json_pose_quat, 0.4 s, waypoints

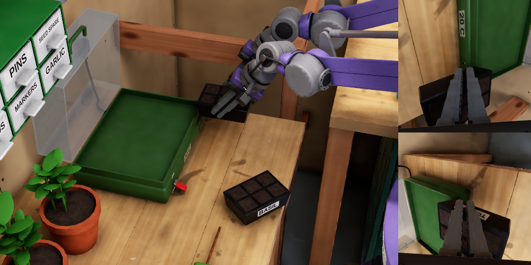R 481 -175 118, 57 7 -82, -82 4 -57, 6. L 479 -70 118, 57 -5 -82, 82 6 57, 6. Camera 152 1106 1120, 23 -72 -66, -96 -29 -2
{"right": {"position": [0.481, -0.175, 0.118], "rotation": [0.241, -0.670, 0.678, -0.184], "gripper": 0.006}, "left": {"position": [0.479, -0.070, 0.118], "rotation": [0.236, 0.659, 0.689, 0.189], "gripper": 0.006}}

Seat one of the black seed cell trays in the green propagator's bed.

{"right": {"position": [0.569, -0.141, 0.126], "rotation": [0.243, -0.667, 0.680, -0.181], "gripper": 0.008}, "left": {"position": [0.569, -0.045, 0.126], "rotation": [0.239, 0.661, 0.687, 0.184], "gripper": 0.008}}
